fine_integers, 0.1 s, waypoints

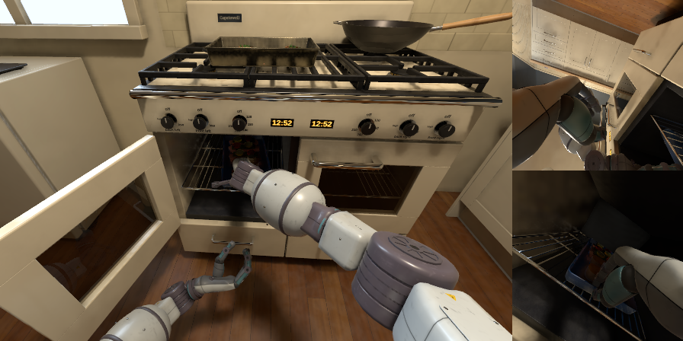R 946 358 505, 31 13 -94, 85 41 34, 2, tips 21 51 152, 29 73 155, 5 74 154. L 701 259 423, 78 -12 62, 9 99 9, 35, tips 21 -30 153, 30 -86 154, 6 -86 154. Base. Head 22 37. Camera 301 33 1106, 74 30 -60, 38 -93 0
94610,35754,50464,15552,24695,4170,195,2074,5078,15188,2911,7251,15462,486,7374,15427,70093,25908,42345,1254,8972,-384,3506,2135,-3011,15340,2959,-8559,15420,598,-8555,15431,0,0,0,3846,6464

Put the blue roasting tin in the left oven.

94456,35606,53452,15563,24725,4104,1489,2069,4175,15238,2955,7749,15372,501,7877,15379,70171,25925,42437,1252,8970,-383,3569,2123,-2984,15342,2959,-8625,15469,594,-8615,15358,-21,19,-3,3712,6480
